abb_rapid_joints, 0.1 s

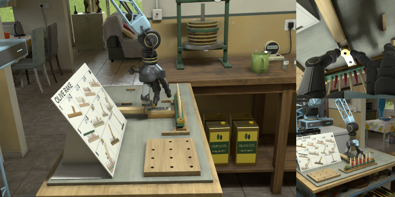R joints 3 53 10 95 -15 33 -51, 764 48 77, 0 0 -100, 41 91 0, 27, tips 0 -26 175, 30 113 166, 0 24 178, -30 112 167. Torso joints 675. Base. Camera 835 -1228 565, -6 94 -34, 100 5 -5
MoveAbsJ [3.2,53.3,9.8,95.2,-14.8,32.5,-50.8], vmax, fine, tool0;
g_MoveTo 27.1;
Set_thumb [0.0,-26.4,174.8];
Set_index [30.3,113.3,166.3];
Set_middle [0.0,23.9,177.5];
Set_ring [-30.3,112.0,166.6];
Set_torso [675.1];
Set_base [0.0,0.0,0.0];

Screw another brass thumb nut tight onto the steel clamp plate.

MoveAbsJ [7.6,54.1,15.9,95.3,-23.5,33.7,-70.2], vmax, fine, tool0;
g_MoveTo 26.2;
Set_thumb [0.0,-25.8,174.5];
Set_index [30.3,111.9,166.7];
Set_middle [0.0,24.2,177.6];
Set_ring [-30.3,112.2,166.1];
Set_base [-0.1,0.0,0.0];
